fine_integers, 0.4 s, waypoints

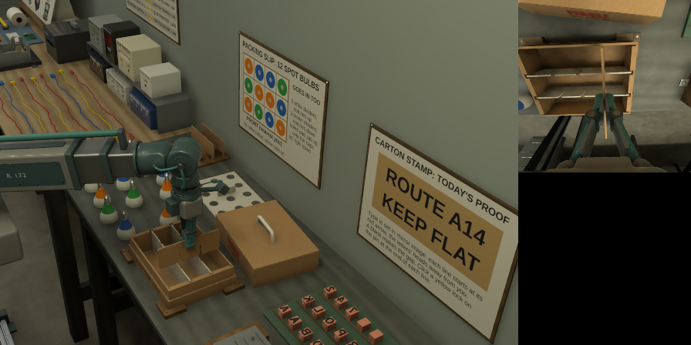R 493 -324 953, 0 0 -100, 1 -100 0, 2. Base. Camera -1 -1416 1868, 46 72 -52, 85 -52 2
49324,-32375,95309,31383,95,-9,186,0,0,0

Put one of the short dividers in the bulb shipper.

49469,-32337,93069,31387,85,-10,1,1,-21,0
